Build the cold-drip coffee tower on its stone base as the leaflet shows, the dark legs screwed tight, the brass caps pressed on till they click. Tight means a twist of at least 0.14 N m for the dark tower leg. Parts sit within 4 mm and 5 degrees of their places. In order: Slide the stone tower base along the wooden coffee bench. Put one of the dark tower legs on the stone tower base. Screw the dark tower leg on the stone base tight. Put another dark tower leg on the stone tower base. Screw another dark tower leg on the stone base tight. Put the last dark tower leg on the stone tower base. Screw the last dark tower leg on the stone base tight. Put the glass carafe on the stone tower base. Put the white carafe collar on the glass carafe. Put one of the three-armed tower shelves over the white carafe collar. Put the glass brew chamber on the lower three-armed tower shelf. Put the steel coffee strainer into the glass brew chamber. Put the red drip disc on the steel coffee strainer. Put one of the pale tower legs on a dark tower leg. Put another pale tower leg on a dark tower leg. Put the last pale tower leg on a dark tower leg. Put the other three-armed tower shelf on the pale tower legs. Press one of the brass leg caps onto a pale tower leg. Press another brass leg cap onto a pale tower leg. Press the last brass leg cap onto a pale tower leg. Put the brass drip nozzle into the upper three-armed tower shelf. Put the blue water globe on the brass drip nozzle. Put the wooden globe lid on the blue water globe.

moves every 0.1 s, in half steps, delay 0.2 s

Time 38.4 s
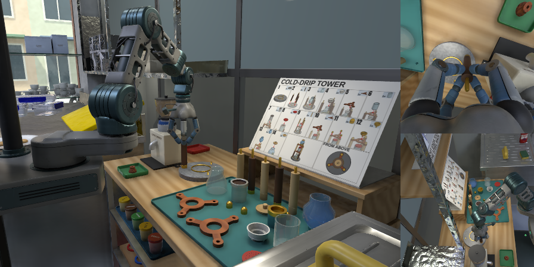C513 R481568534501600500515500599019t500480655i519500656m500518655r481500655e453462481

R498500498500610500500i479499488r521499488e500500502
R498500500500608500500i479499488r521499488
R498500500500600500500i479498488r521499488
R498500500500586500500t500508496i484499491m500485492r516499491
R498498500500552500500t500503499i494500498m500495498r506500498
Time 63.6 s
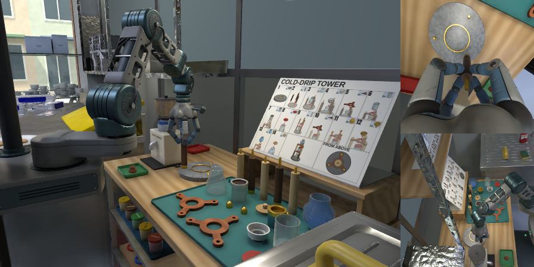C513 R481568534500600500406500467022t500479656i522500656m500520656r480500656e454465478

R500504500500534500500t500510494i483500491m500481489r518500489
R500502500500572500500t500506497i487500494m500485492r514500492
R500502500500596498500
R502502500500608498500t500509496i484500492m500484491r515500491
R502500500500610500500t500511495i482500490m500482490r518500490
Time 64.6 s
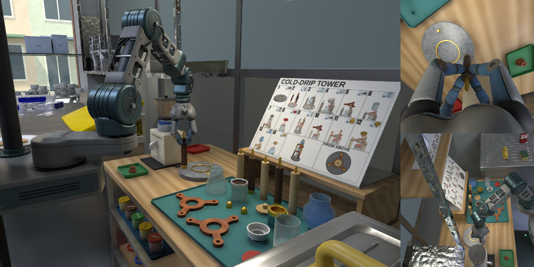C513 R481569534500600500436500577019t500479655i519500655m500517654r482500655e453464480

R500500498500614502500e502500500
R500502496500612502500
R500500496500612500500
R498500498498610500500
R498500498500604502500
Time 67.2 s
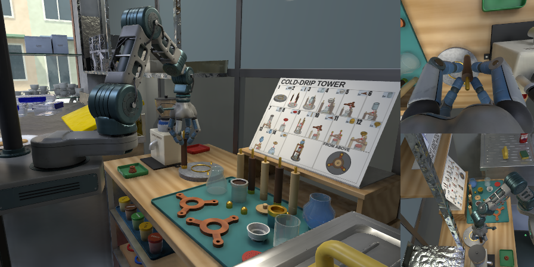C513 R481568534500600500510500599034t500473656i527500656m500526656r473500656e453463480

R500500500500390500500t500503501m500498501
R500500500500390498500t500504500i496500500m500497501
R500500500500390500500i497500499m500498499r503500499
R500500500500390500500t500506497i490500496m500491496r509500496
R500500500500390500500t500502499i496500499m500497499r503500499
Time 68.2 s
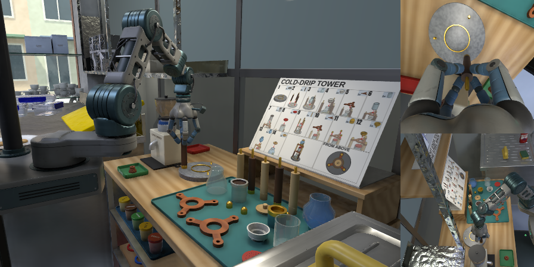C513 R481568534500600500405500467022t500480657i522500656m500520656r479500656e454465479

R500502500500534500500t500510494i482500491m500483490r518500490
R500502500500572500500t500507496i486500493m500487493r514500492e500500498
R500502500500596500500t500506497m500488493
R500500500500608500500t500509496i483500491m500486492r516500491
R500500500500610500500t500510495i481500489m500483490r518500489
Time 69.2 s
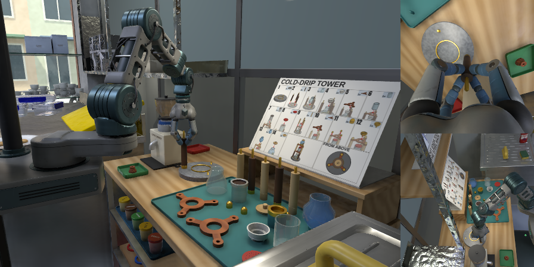C513 R481569534500600500444500583020t500479655i519500655m500518654r481500655e453463480

R500500498502612500500t500510495i483500491m499486492r518500490
R500502498500612502500t500508496i486499493m499487493r516500492
R500502500500612502500t500509496i484499491m499484491r518500490
R500500498500610500500t500511495i481499490m499482490r521500488
R500500498500602500500m499482490
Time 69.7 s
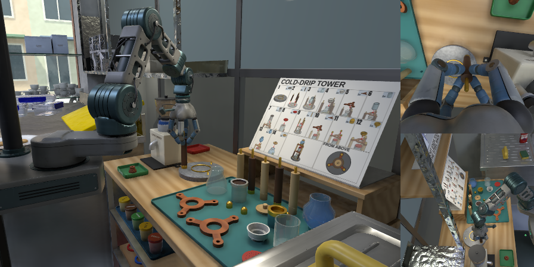C513 R481569534500600500533500594019t500480654i518500655m500518654r480500655e453463481

R500500498500592500500i481499490m499482490
R500500498500578500500t500508496i484499491m499484491r518499490
R498500498500564500500t500511495i481499490m499482490r521499489
R498500498500558500500t500510495m499482490
R498500498500552500500m498482490
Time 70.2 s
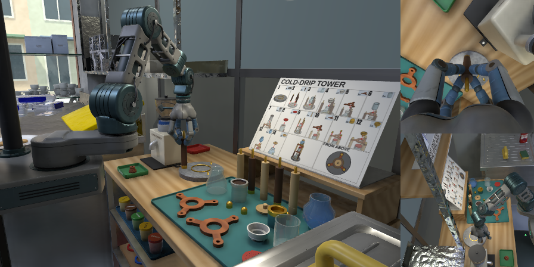C513 R481569534500600500592500539019t500480655i519500655m500518654r481500655e453462482

R498500500500534500500i481499489m498482489r520499488
R498500500i480499489m498482490
Ri480499489m498482489r520499488
Ri480499489m498482490
Rt500508496i485499492m499486492r515500492
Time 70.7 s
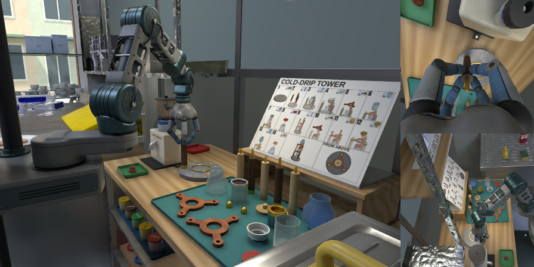C513 R481569534500600500600500510020t500480655i520500656m500519655r480500655e452462482

Rt500503499i495500498m499495498r505500498
Rt500499500i501500500m500501500r499500500
Rt500497500i503500500m500503500r497500500
Rt500495500i505500500m500505500r495500500
Rt500489501i512500500m500510501r489500501
Rt500490502i511500501m500512502r489500502
Rm500509502
R502500500500494500500i504500501
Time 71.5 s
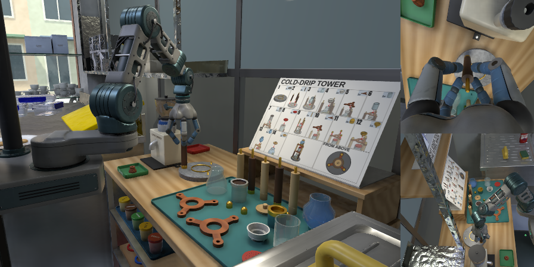C513 R481569534500600500600500510042t500469656i531500656m500530656r470500656e452462482

R502498500500466500500t500498501r498500501
R500498500500432500500m500501501
R500498500500410500500
R500500500500400500500
R500500500500394500500
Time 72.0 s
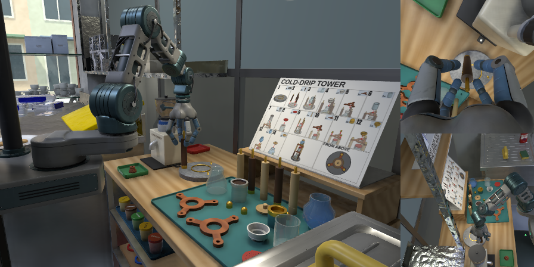C513 R481569534500600500586500550048t500467657i533500657m500533657r467500657e453462482

R500498500500394500500
R500498500500394500500
R500500500498394500500t500504500i496500500m500495500r505500500
R500500500500394500500
R500500500500396500500t500504500m500495500r505500500
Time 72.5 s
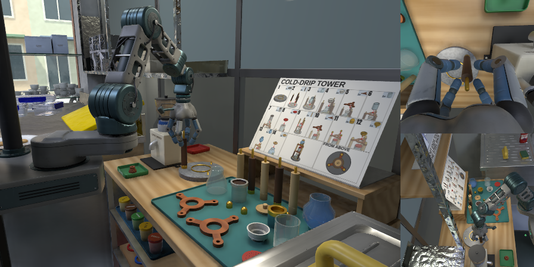C513 R481569534500600500506500600047t500467657i533500657m500533658r467500657e453463481

R500500498500404500500t500504500i496500500m500496500r504500500
R498500500500418500500t500503499i495500499m500494498r505500498
R500500502500450500500t500504500i497500500m500495500r504500500
Rt500511500i489500500m500489500r511500500
Rt500510501i490500501
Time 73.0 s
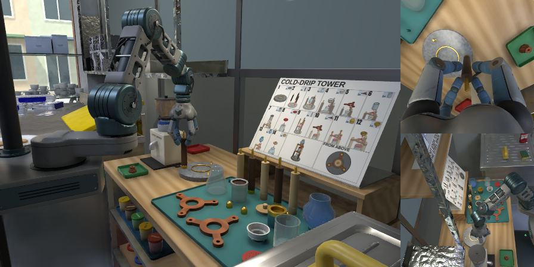C513 R481569534500600500434500576033t500473657i526500657m500525657r475500657e454464480

Rt500503499i494500498m500493498r506500498
R500500498500500500500t500508494i486500492m500485491r514500492
R500502500500506500500t500515490i477500485m500476484r523500485
R500500498500534500500i477500486m500476485r524500485
R500498498500568498500i478500487r523500486e500502496
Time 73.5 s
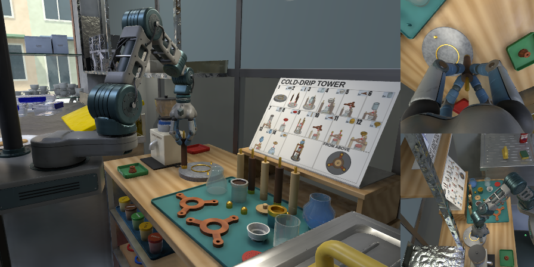C513 R481569534500600500437500578019t500480656i519500656m500518656r481500656e454464480

R500498498500592500500m500478487
R500498498500604500500r522500487
R500498498500608500500
R498498498500608500500
R500498498500608500500
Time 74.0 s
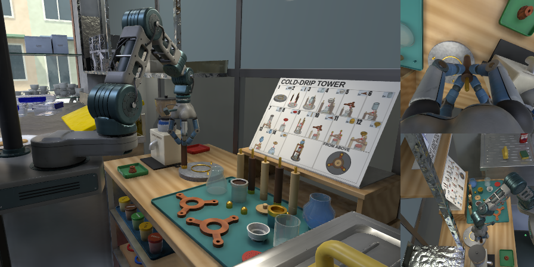C513 R481569534500600500509500600019t500480656i519500656m500518656r481500656e454463480

R498500498500606500500
R498500498500598500500
R498500498500588502500
R500500500500574502500
R498500498500562500500i479499488r524499486
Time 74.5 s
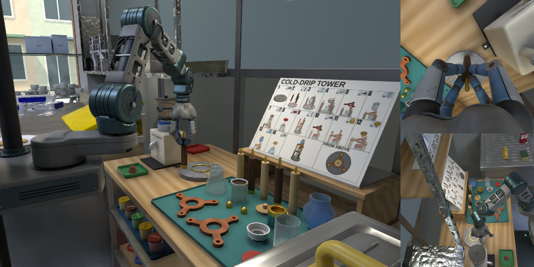C513 R481569534500600500588500548019t500481655i519500656m500518656r481500656e453462482

R498500500500556500500
R498500500500552500500
R498500500500534500500
hold
hold
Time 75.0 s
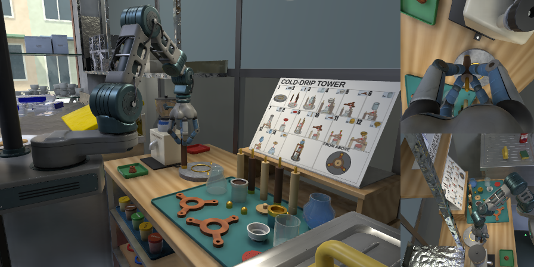C513 R481569534500600500599500510019t500481655i519500656m500518656r481500656e452461482

Rt500510495i484499491m499482490r518499490
Rt500503498i494500497m500494497r506500497
Rt500499500i501500500m500501500r499500500
Rt500497500i503500500m500503500r497500500
R500500500t500495500i505500500m500505500r495500500
Rt500487501i512500501m500513500r487500500
Rt500490502m500513501
Rt500493502i509500501m500509501r491500501
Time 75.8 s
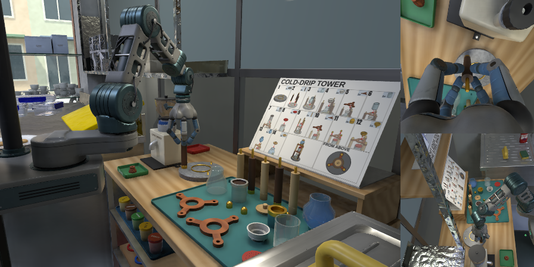C513 R481569534500600500600500510031t500475656i524500656m500525656r475500656e452461482

Rt500497501r497500501
hold
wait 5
R500502498
hold
R500500500
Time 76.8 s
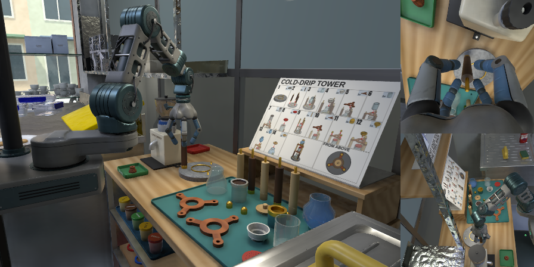C513 R481569533500600500600500510048t500467657i533500657m500533657r467500658e452461482

hold
R500500500500498500500t500505500i496500500m500495500r505500500
R500500500500484500500
R500500500500472500500m500495500r505500500
R500500500500480500500t500504500i496500500m500496500r504500500
R500500500500492500500m500497499r504500499
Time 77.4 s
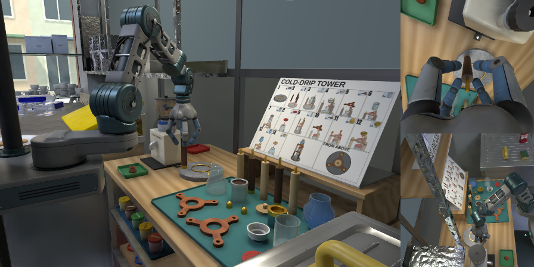C513 R481569534500600500598500522038t500471657i530500657m500529657r472500658e452462482

Rt500508497i489500496m500488495r512500495
Rt500502499i497500499m500496499r504500499
Rt500507497i490500496m500489496r511500496
Rt500507502i495500503m500504503r495500503
Rt500501500i498500500m500498500r503500499
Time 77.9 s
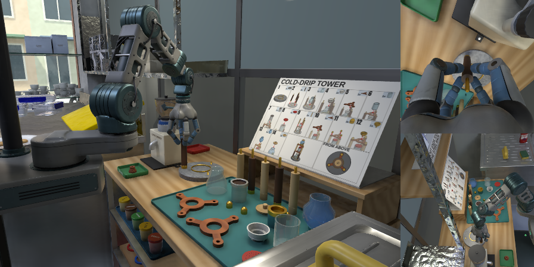C513 R481569534500600500597500524025t500477656i522500655m500521655r479500655e452462482

Rt500505497i489500495m500488494r513500494
Rt500511491i479500486m500477487r523500487
Rt500508495i485500491m500485492r515500492
R500498500500502500500i487500492m500487494
Rt500506497
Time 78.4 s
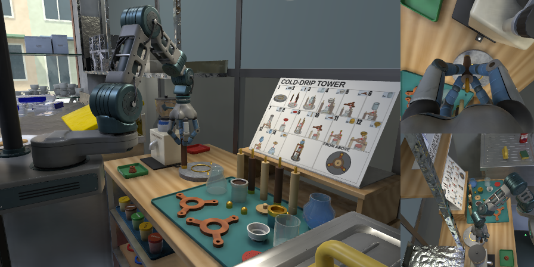C513 R481569534500600500597500524020t500481654i519500655m500519655r481500655e452462482

R500498500500506500500
R500498500500510500500
R500498500500512500500
R500498500500510500500t500508496i484500491m501485492r516500492
R498498500500508500500t500510495i481500489m501482490r519499490
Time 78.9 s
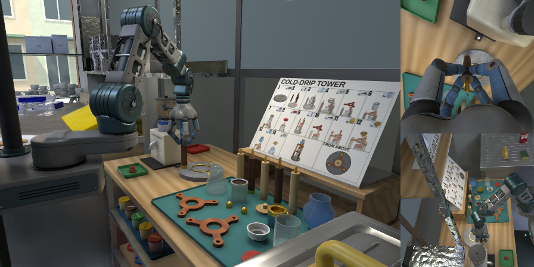C513 R481569534500600500599500517020t500480654i519500654m500519655r480500655e452462483

R498498500500508500500t500512494i478499487m501480489r522499488
R500498498500506500500m501480489r522499488
R500498498500504500500i479499487m501480489r522499488
Ri479499487m501480489r521499488
Ri479499487m501480489r521499488
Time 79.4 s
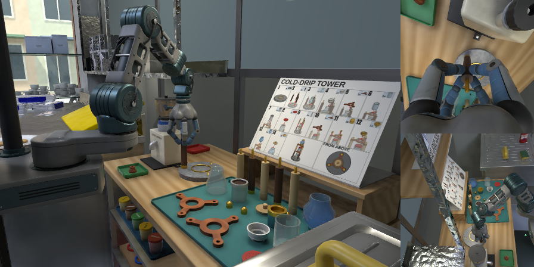C513 R481569534500600500599500512019t500481654i519500654m500519655r481500655e452462483

R498498500500502502500i478499487m501481489r521499488
hold
Ri478499487m501481489r521499488
Rt500514492i475499484m501477486r525499485
R500498500500502500500t500516490i472499481m501474483r528499482
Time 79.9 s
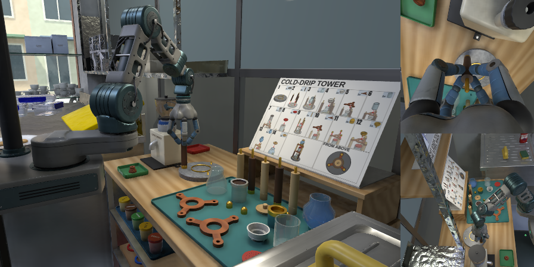C513 R481569534500600500599500511019t500481654i519500654m500519655r481500655e452462483

R500498500500504500500t500517490i471499480m501473483r528499482
Ri471499480m501473483r528498482
R500498498500506500500i471499480m501473483r528498482
Ri471498480m501474483r528498482
R498498500500506500500i471498480m502474483r528498482
Ri471498480m502474483r528498482
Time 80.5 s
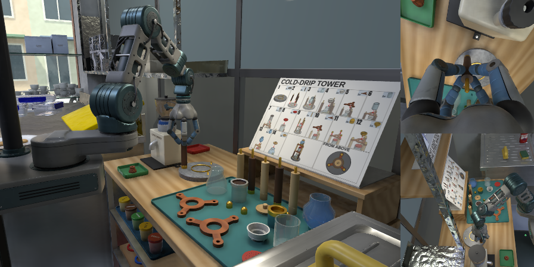C513 R481569534500600500600500508018t500481654i518500654m500519655r481500655e452462483

Ri471498480m502473483r528498482
Ri471498480m502473483r528498481
Ri471498480m502473483r528498481
Rt500512493i478498486m501479488r522498487
R500496498t500504498i492499496m501493497r508499497
Rt500499500i501500500m500501500r499500500
Rt500497500i503500500m500503500r497500500
R500494500t500495500i505500500m500505500r495500500
R500486500
R500474500t500498500m500504500r496500500
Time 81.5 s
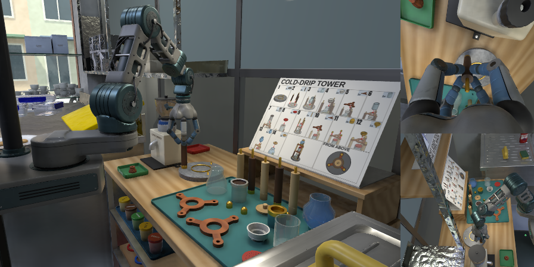C513 R481569533500600500600500507024t500479654i521500655m500522655r479500655e452461483

R500452500t500496502i505500502m500505501r495500501
R502432498500498500500t500495502i506500502m500505501r494500501
R513426487500492500500t500494503m500505502r495500502
R528428475500482500500i504500502
R548442457500470500500t500497501i503500501m500503501r498500501
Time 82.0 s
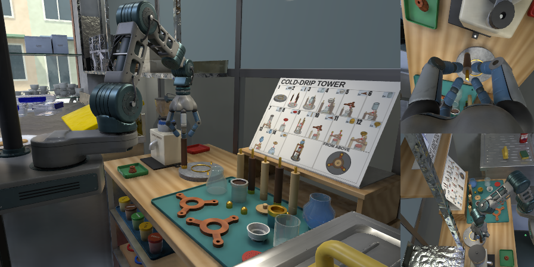C513 R482555533500600500600500509038t500471656i528500656m500529656r471500656e449458476

R565456441500460500500t500499500i501500501m500501500r500500501e518502456
R576472432498454500500t500503499i495500498m500495498r506500498e526506457
R577482428498452500500t500499500i501500500m500501500r501500500
R577492430500452500500t500504499i493500498m500493498r507500497
R577496430500452500500t500508497i488500496m500488496r512500495
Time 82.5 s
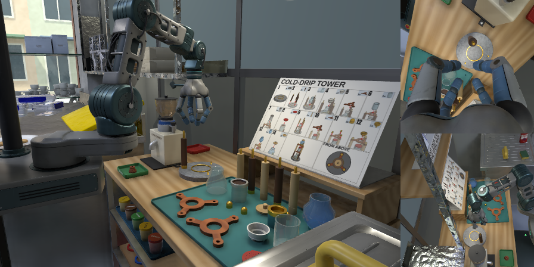C513 R497544519500600500592500540039t500470657i529500657m500529656r472500657e453458465

R577502428500452500500t500511496i484500494m500484494r516500493
R577506428500452500500t500497502i504500502m500504502r495500502
R577510430500450498500t500493503i510500504m500510504
R577512430500450498500r487500505
R575518430498452498500
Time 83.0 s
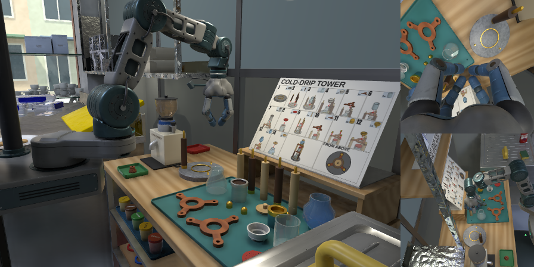C513 R518544500499600501565500576026t500475655i520500654m500520654r480500654e463461459

R574522432498454498500
R566528439500458498500
R557530446500464498500
R537528466500476498500
R519524484500488498500
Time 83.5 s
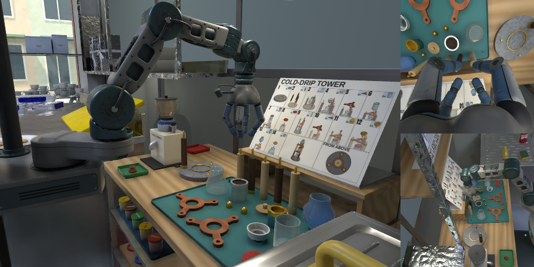C513 R537550483500600500528500596040t500470657i529500657m500529657r471500657e475468454

R506514495
hold
R500500500500500500500
hold
hold
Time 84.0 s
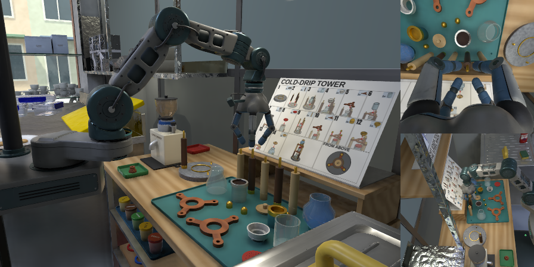C513 R541554479500600500519500598040t500470657i529500657m500529657r471500657e477470453

R502508502
R502520504
R502538502
R500552500
R500558500
R500556500
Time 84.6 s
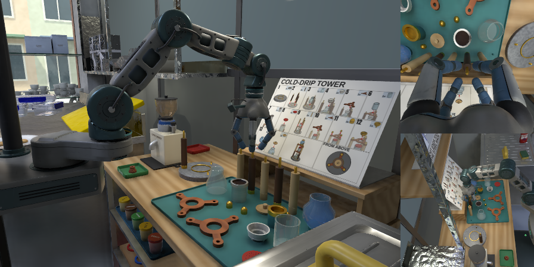C513 R542563480500600500520500598040t500470657i529500657m500529657r471500657e479472454

R500544500
R500528500t500505500i494500500m500495500r505500500
R500514500t500511500i488500500m500489500r511500500
R500506500t500511500i488500500m500488500r511500500
R500502502t500503500i498500500m500497500r503500500
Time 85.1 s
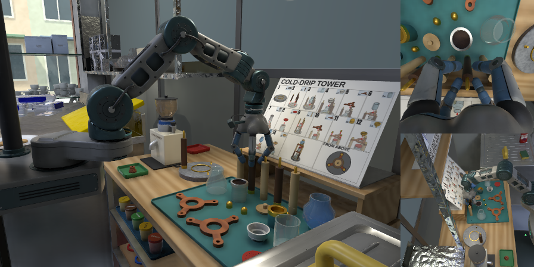C513 R542572480500600500520500598032t500475657i525500658m500526657r474500657e482475455

R502500502t500501499i496500498m500496498r503500498
R504500504t500503497i493500495m500493495r507500495
Rm500493496r507500496
R502500502t500505498i491500496m500492497r508500497
Ri492500497
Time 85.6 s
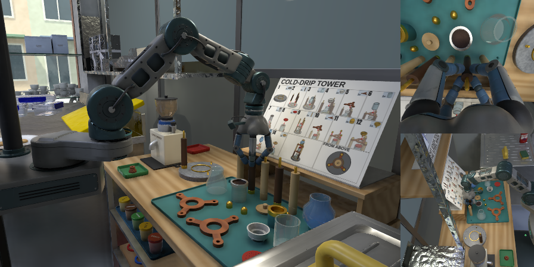C513 R542572480500600500520500598021t500480656i519500656m500520656r479500656e482475456

R502498500
Rr508500497
R500496500
R500488500
R500474500
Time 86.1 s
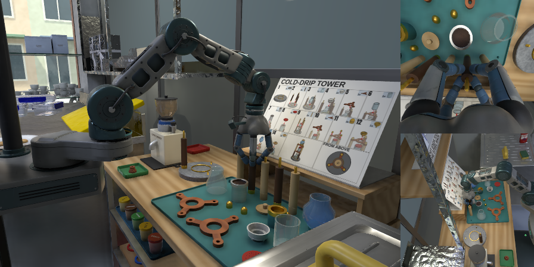C513 R542572480500600500520500598021t500480656i519500657m500520657r480500657e482475456

R500450500
R500428500
R500416500
R500414500e483484490
R498412500
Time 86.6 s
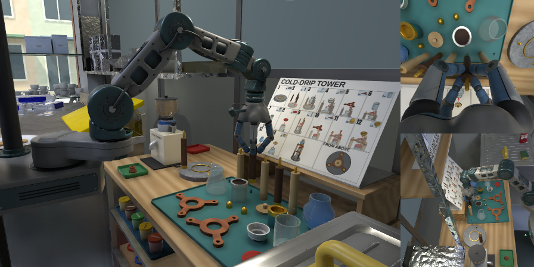C513 R543558480500600500520500598021t500480656i519500657m500520657r480500657e478471455

R498412502500496500500
R490412521500484500500
R482418540500466502500
R470436563498446502500
R460460582498428500500
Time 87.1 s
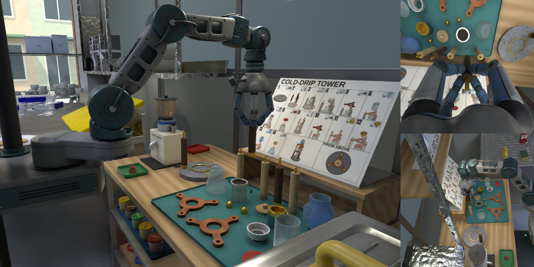C513 R540532486500600500502500600021t500480656i519500657m500520657r480500657e474467455

R453482595500418500500
R453498595500416500500
R455514595500416500500
R455524595500418500500
R455532591500420500500
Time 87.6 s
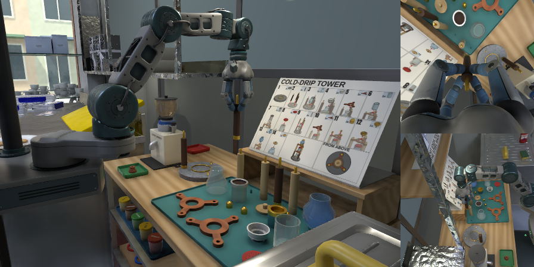C513 R529530508500600500439500579021t500480656i519500657m500520657r480500657e470467466

R457538589500422500500
R458546587500424500500e498526544
R458552585502428500500e500528542
R461560576502432500500
R467566570502438500500
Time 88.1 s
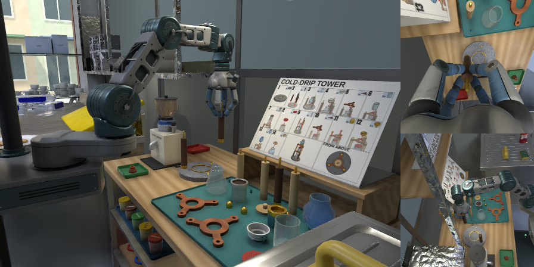C513 R517542532500600500402500519021t500480656i519500657m500520657r480500657e468472479

R473574555500452500500
R481572536500468500500
R492556517502482500500
R497534506
R500514500
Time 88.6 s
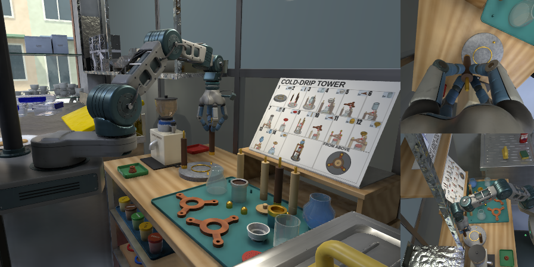C513 R510560545500600500402500480021t500480656i519500657m500520657r480500657e469479488

hold
hold
hold
R500506500
R500514500
R498516500m500492496r509500496
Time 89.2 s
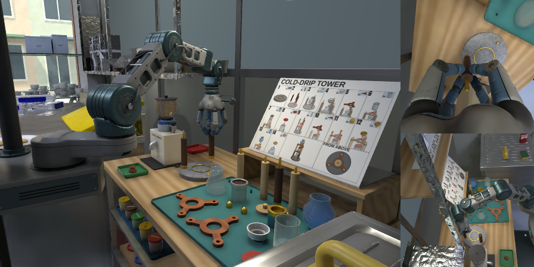C513 R510562545500600500402500480021t500480656i519500657m500520657r480500657e469479488

R500514500
R500512500
R500510500
R500508500
R500508500
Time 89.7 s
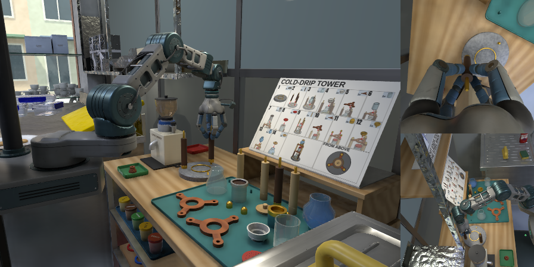C513 R510566545500600500402500480021t500480656i519500657m500520657r480500657e469480489

R500510500
R498508502
R498504502
hold
hold
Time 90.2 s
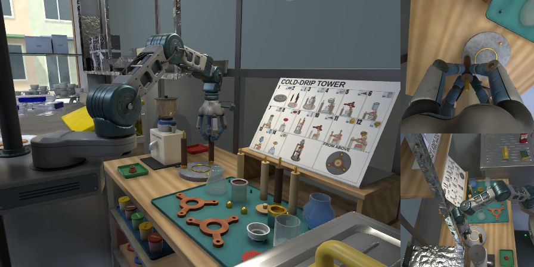C513 R510568545500600500402500480021t500480656i519500657m500520657r480500657e470481489

R498502502500540500500t500509496i485500493m500485492r516500492
R498504502500580500500t500515492i475500486m500475485r525500485
R500504502500604500500t500518490i471500482m500471482r529500482
R500502502500614500500i472500483
R500502502500620500500t500517491
R500502502500622500500e500500504
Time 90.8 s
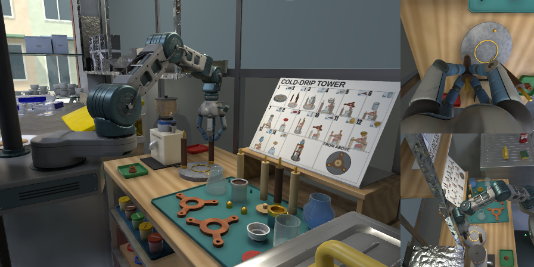C513 R510568545500600500407500538019t500481656i518500656m500519656r481500656e469479490

R500502502500620502500
R500502502500620502500
R500502502500620500500
R500502502500620500500
R500502502500620500500
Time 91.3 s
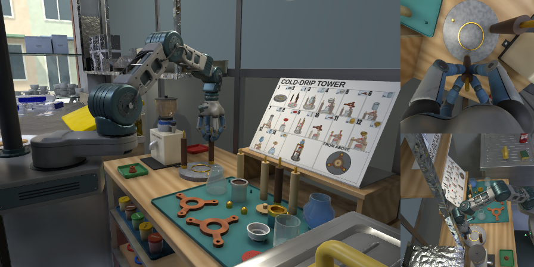C513 R510568545500600500504500600018t500481656i518500656m500519656r481500656e469478491

R500502502500620500500
R500502500500620500500e498496502
R500502500500620500500
R500502500500620500500
R500502500500620500500
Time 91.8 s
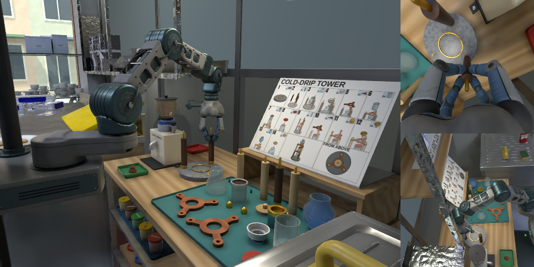C513 R510568545500600500586500550018t500481656i518500656m500519656r481500656e468476493

R498502500500620500500
R498502500500620500500e498498502
R498502500500620500500
R498502500500620500500
R498502502500620500500
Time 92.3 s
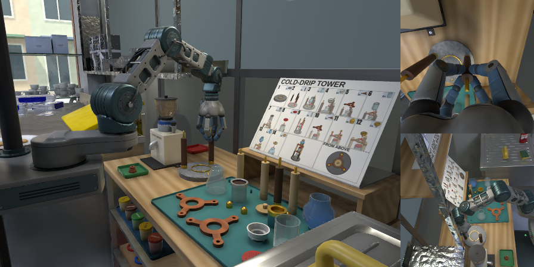C513 R510568545500600500577500436018t500481656i518500656m500519656r481500656e468475494

R498502502500618500500
R498502500500610500500
R498502502500594500500t500513494i478500488m500478488r522500488
R498500502500556500500t500504498i492500496m500492496r508500496
R498500502500514500500t500499500i501500500m500501500r499500500
